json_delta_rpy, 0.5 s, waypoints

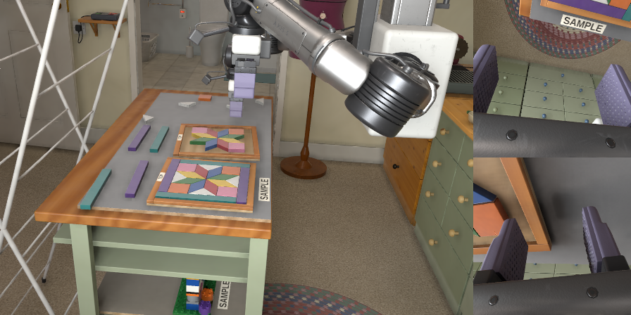R 435 -148 922, 0 12 -99, -1 -99 -12, 54. L 420 368 1156, 0 0 -100, 0 -100 0, 94. Base. Camera 430 1311 1419, 0 -91 -41, -100 -2 5

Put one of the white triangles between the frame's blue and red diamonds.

{"right": {"position": {"x": 5.8, "y": -161.3, "z": -11.0}, "rotation": {"roll": -6.6, "pitch": -0.1, "yaw": -4.0}}, "left": {"position": {"x": -0.2, "y": 0.3, "z": -0.1}}}
